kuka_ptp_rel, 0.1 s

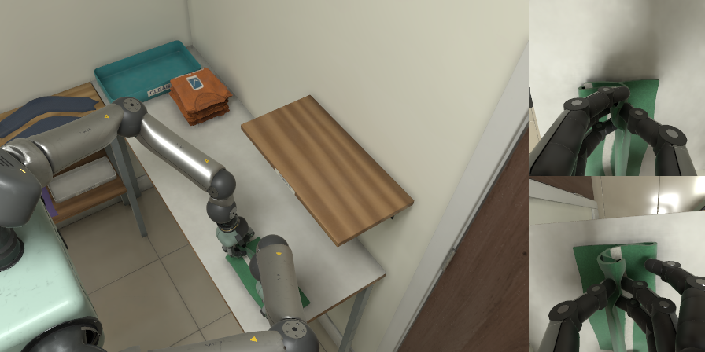R joints 78 21 -107 87 -63 -21 -25, 557 -86 818, 21 0 -98, -98 1 -21, 2, tips 0 -10 145, 23 41 146, 0 10 149, -23 1 146. L joints 77 26 -105 90 -63 -23 -28, 552 115 816, 21 0 -98, 98 0 21, 5, tips 0 11 144, 23 5 143, 0 -12 148, -23 -3 147. Torso joints 795. Base. Camera 179 -581 2130, 34 52 -78, 84 -54 1

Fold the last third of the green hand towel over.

R: PTP_REL {A1 -0.07, A2 -0.18, A3 -0.03, A4 -0.55, A5 0.17, A6 0.17, A7 -0.34}
R: GRIP(0.0)
L: PTP_REL {A1 0.01, A2 -0.54, A3 0.00, A4 -1.16, A5 -0.27, A6 0.75, A7 -0.49}
L: GRIP(0.0)
